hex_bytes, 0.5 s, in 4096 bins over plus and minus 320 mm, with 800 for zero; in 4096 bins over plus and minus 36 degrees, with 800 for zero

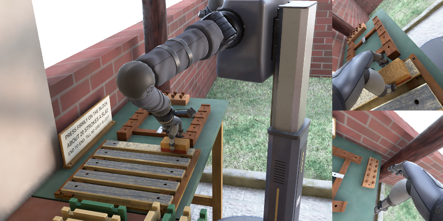R 111 406 1680, 0 100 0, -83 0 55, 96, tips 15 -12 123, 21 106 124, 4 106 125, -13 107 122, -28 104 102. L -1 648 1206, -1 100 0, -30 0 -96, 48, tips 14 -14 124, 24 -77 125, 6 -77 125, -10 -43 56, -22 -42 51. Base. Camera 691, -2 39 92, 100 5 0

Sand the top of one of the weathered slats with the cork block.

8008008008008008000008008008008008008008008008008008008008008008007CB802805800800800A81806800800800800800800800800800800800800800800800800800
